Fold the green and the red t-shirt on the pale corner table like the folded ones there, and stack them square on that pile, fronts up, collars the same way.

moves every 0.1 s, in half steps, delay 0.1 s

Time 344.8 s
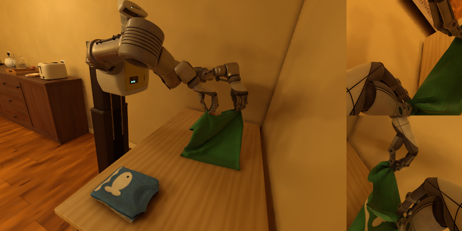C523 R551565433518598490598482500000t519549632i528562636m506561635r489555632e474495362 L595565455517598491480513597000t518451632i521438636m507442636r489447632e558542565

R534442451492472494500t502522489e453458480 L511444489492472494500t502476488
R536448457492476494500t502522489e466464489 L512448490493476496500t502476488
R534452459493480496500t502522489 L512450490493480496500t502476488
R535452461493482498500t502522489 L512454490493482496500t502476488
R534454464493482498500t502522489 L509456489493482498500t502476488
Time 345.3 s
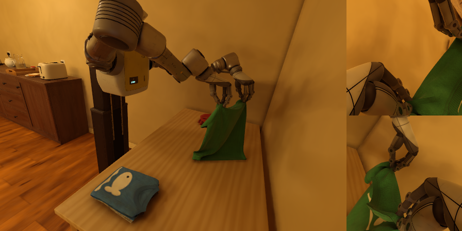C523 R561552421523596488595480522000t519549632i528562636m506561635r489555632e464485359 L599552452523597488461520590000t518451632i525439636m506442635r489447632e560540561

R534454464493482498500t502522489 L509454489491480498500t502476488
R532456464493482496500t502522489 L508456490491480496500t502476488
R532458466491482496500t502522489 L508458490493482496500t502476488
R532462466491482498500t502522489 L508460490493482496500t502476488
R533462470493482498500t502522489e504460522 L508464490493482498500t502476488
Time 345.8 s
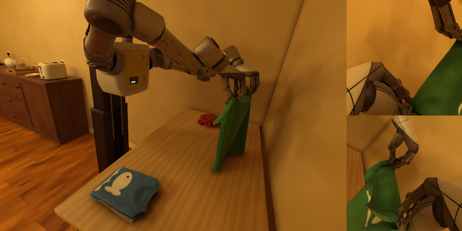C523 R570541412527595485590480539000t519549632i528562636m506561635r489555632e462476361 L602541449527595485447527580000t518451632i525439636m506442635r489448632e561538555

R533464470493482496500t502522489e507458527 L508466490493482498500t502476488
R532466473491482496500t502522489e512460530 L508466490493482496500t502476488
R532468474491482498500t502522489 L506468490493482496500t502476488
R533470478491482498500t502522489 L506472490491480498500t502476488
R532474481493482496500t502522489 L505474488491482498500t502476488
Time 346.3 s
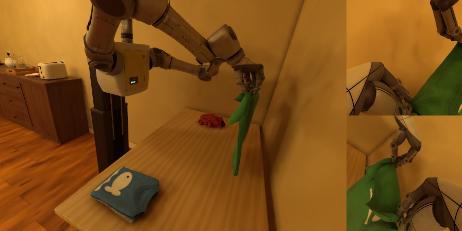C523 R580533404531594484582482554000t519549632i528562636m506561635r489555632e464465369 L604533446531594484435534568000t518451632i525439636m506442635r489448632e562536549

R518484491t502522489 L502484493495488497500t502476488
R505492496498496499500t502522489e511498509 Lt502476488
Rt502522489 Lt502476488
Rt502522489 Lt502476488
Rt502522489 Lt502476488
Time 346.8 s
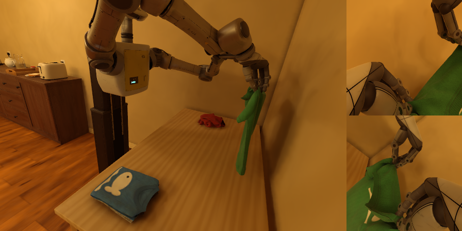C523 R584530402534593484578482560000t519549632i528562636m506561635r489555632e465464371 L605531445534593483431536562000t518451632i525439636m506443635r489448632e562536546

Rt502522489 Lt502476488
R497500503t502522489 Lt502476488
Rt502522489 Lt502476488
R495500504t502522489 Lt502476488
Rt502522489 Lt502476488
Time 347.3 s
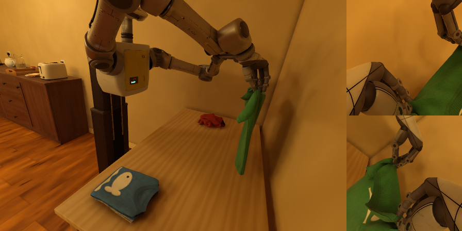C523 R584530402534593483578482560000t519549632i528562636m506561635r489555632e465464371 L605531445534593483431536562000t518452632i525439636m506443635r489448632e562536546

Rt502522489 Lt502476488
Rt502522489 Lt502476488
Rt502522489 Lt502476488
Rt502522489 Lt502476488
Rt502522489 Lt502476488
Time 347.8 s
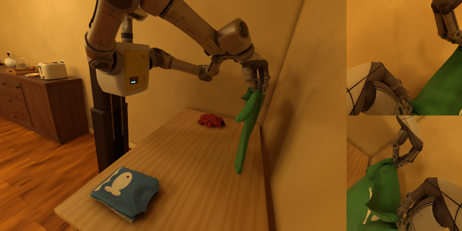C523 R583530402534593483578482560000t519549632i528562636m506561635r489555632e465464371 L605531445534593483431536562000t518452632i525440636m506443635r489448632e562536546

Rt502522489 Lt502476488
Rt502522489 Lt502476488
Rt502522489 Lt502476488
Rt502522489 Lt502476488
Rt502522489 Lt502476488
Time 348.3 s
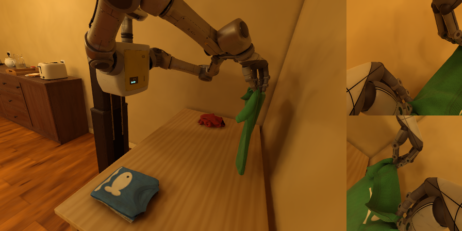C523 R583530402534593483578482560000t519549632i528562636m506561635r489555632e465464371 L605531445534593483431536562000t518452632i525440636m506443635r489448632e562536546

Rt502522489 Lt502476488
Rt502522489 Lt502476488
Rt502522489 Lt502476488
Rt502522489 Lt502476488
Rt502522489 Lt502476488
Rt502522489 Lt502476488
Rt502522489 Lt502476488
Rt502522489 Lt502476488
Rt502522489 Lt502476488
Rt502522489 Lt502476488e502488501
Rt502522489 Lt502476488e506464515
Rt502522489 Lt502476488e508444529
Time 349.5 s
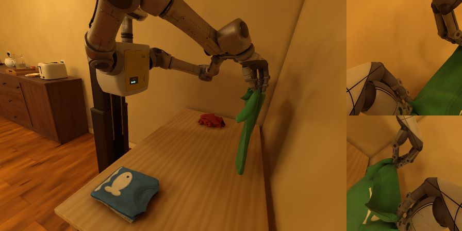C523 R584530402534593483578482560000t519549632i528562636m506561635r489555632e465464371 L605531445533593483431536562000t518452632i525440636m506443635r489447632e563533548

Rt502522489 Lt502476488e507436531
R497500503t502522489 L497500503500502500500t502476488e504444524
R496514501501498502500t502522489 L496512501501504502500t502476488e502468514
R494528502501498504500t502522489 L496526501503504503500t502476488
R494534502501498504500t502522489 L495534504504506505500t502476488
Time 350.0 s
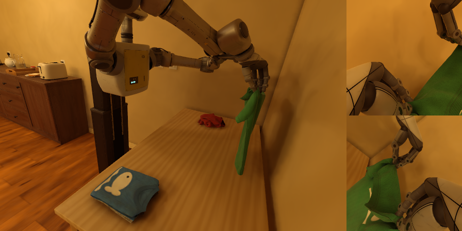C523 R583532402533593484577483561000t519549632i528562636m506561635r489555632e466465371 L605532445533593484432535564000t518452632i525440636m506443635r489448632e564522554

R491534505501498504500t502522489 L493536504504506505500t502476488
R487534506501498504500t502522489 L489534505503506503500t502476488
R486534508501498504500t502522489m500490496 L487532506505506503500t502476488
R485534506502498506500t502522489 L485534506505506503500t502476488
R485536506502498506500t502522489e515514502 L485534506503506503500t502476488
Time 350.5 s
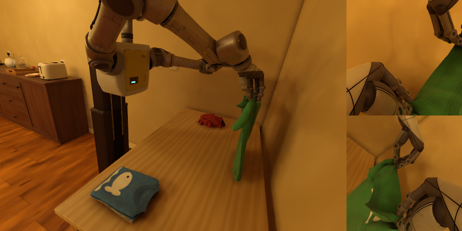C523 R581541403530594486577485562000t519549632i528562636m506560636r489555632e468469369 L603542446529595486434530568000t518452632i525440636m506443635r489448632e563527557

R484538509502498506500t502522489 L483536507503506503500t502476488
R478538512501496504500t502522489i494481492 L480536510504506505500t502476488
R471538514501496504500t502522489 L474536511504508505500t502476488
R466540513502498506500t502522489 L469538515504508505500t502476488
R461542517502498506500t502522489 L461540517503508503500t502476488
